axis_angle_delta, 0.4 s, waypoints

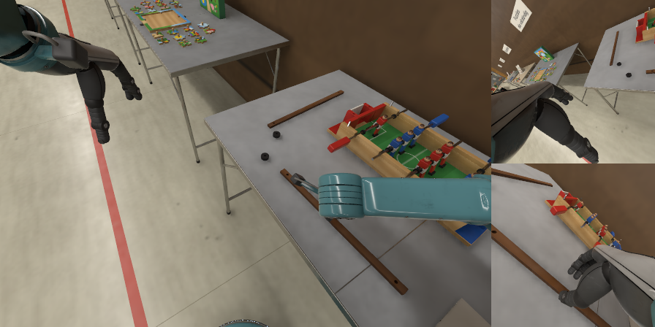R 435 -201 51, 0 0 -100, 64 -77 0, 36, tips 15 21 124, 21 72 125, 4 73 125. L 447 245 319, -3 0 -100, -100 0 3, 96, tips 15 12 123, 21 -106 124, 4 -106 125. Base. Camera 161 6 555, 63 5 -77, 8 -100 0

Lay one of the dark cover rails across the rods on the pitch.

right position: 0.0 0.0 -3.6; rotation: -0.66 0.29 -0.69 0.6; gripper: 3.6; thumb: 0.0 -0.1 0.0; index: 0.0 -0.1 0.0; middle: 0.0 0.0 0.0
left position: 0.0 0.0 0.0
base: 0.0 -0.1 0.0
